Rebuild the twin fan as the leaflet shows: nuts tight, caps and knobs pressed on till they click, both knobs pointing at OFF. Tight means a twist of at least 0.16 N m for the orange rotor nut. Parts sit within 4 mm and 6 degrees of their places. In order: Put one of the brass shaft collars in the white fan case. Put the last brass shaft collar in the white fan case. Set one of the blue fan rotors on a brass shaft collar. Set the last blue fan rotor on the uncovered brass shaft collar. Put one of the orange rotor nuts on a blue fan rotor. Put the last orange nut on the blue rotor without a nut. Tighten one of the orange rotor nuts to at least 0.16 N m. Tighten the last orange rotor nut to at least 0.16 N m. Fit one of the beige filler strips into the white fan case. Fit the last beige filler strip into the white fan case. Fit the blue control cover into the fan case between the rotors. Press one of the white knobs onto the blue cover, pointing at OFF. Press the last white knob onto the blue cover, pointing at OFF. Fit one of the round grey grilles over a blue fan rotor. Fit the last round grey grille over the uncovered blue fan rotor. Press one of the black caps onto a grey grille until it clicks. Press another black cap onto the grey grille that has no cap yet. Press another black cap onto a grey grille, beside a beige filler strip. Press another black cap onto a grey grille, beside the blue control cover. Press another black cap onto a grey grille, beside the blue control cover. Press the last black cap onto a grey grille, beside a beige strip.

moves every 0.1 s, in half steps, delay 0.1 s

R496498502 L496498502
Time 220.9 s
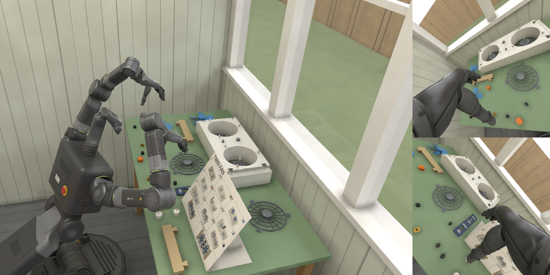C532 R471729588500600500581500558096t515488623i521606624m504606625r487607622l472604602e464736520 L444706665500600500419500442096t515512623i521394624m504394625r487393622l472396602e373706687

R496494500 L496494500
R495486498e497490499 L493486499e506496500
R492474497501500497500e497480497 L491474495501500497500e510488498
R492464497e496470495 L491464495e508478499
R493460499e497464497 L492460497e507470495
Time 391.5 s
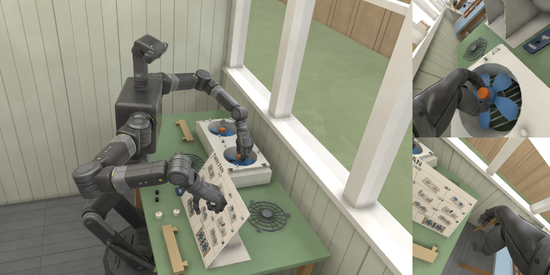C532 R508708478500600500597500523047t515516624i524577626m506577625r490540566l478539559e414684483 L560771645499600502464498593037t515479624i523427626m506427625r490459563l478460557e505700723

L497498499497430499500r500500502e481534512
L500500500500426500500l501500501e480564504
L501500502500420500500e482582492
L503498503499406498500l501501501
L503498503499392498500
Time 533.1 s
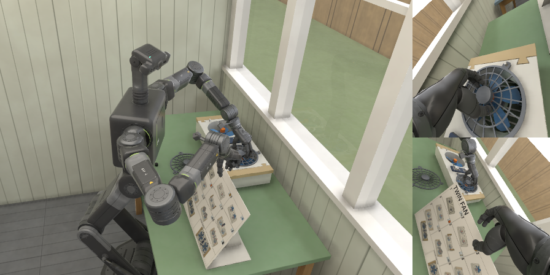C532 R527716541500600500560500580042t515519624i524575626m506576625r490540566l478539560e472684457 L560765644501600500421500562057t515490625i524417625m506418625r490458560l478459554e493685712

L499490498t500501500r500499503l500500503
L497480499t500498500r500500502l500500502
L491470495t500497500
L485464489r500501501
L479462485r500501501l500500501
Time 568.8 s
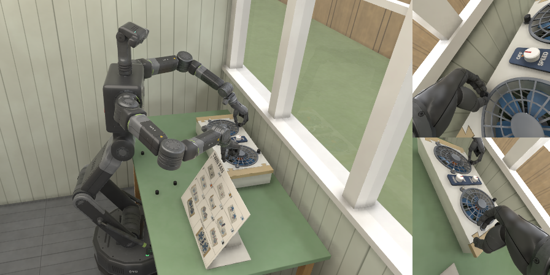C532 R538754616500600500565500576029t515525624i523569625m506569626r490540566l479540559e473696538 L565765718500600500403500525012t515467625i524440625m505440625r490457556l478458550e478690763

Lt500502500i500497500m500497500
Lt500508499i500493500m500493500r500502503l501501503
Lr500501503l500501503
Lt500505500i500495500m501496500r500502506l501502506
Lr500501504l500501503
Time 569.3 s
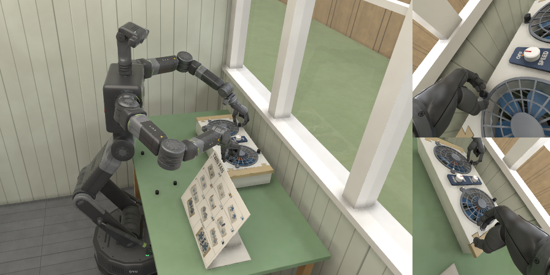C532 R539754616500600500565500576029t515525624i523569625m506569626r490540566l479540559e473696538 L565765719500600500403500525025t515473624i524434625m505433625r490458558l478459553e478690763

L498496501
L498486501r500500502l500500502e500490500
L497472499r500500502e500480500
L490452496500504500500r500500502
L480440493500508500500r500500502l501500502
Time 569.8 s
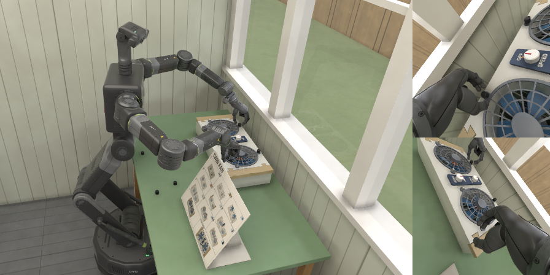C532 R539754616500600500565500576029t515525624i523569625m506569626r490540566l479540559e473696538 L565762718500600500403500525028t514475624i524431625m506432625r490459564l478461558e478688763

L457440485500516500500
L433450476500526500500
L408472467500538500500r500501501e459482543
L390492459500546500500e459490541
L379508453499552503500
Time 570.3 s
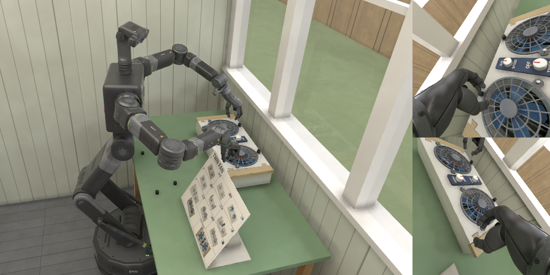C532 R538754616500600500565500576029t515525624i523569625m506569626r490540566l479540559e473696538 L551751713501600501411500545028t514475624i524431625m506432625r490460566l479461559e471682770

L376510452499552503500
L381512454499550503500
L393510458498546501500e473504522
L416508466498536501500
L438508476500526500500
